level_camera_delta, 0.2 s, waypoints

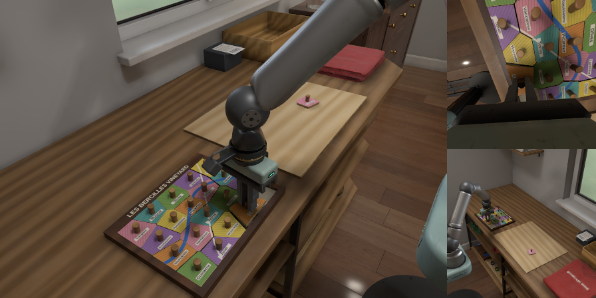R 29 508 496, 0 100 -1, -72 0 70, 14. Camera 555, -3 60 80, 100 4 0

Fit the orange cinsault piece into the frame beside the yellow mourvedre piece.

R500506500500500500487
